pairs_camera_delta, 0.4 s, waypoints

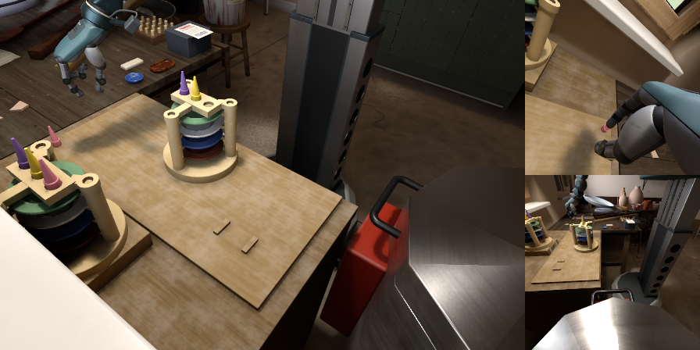R -370 -184 741, -5 71 70, -87 31 -37, 13, tips 15 27 125, 15 66 126, 6 44 74. Camera 1294, 5 -72 -70

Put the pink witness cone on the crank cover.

position x=-127 y=+53 z=+63 rotation rx=-0.2 ry=+4.0 rz=+4.1 grip=+1 thumb thumb_x=+0 thumb_y=+0 thumb_z=+0 index index_x=+0 index_y=+0 index_z=+0 middle middle_x=+0 middle_y=+0 middle_z=+0
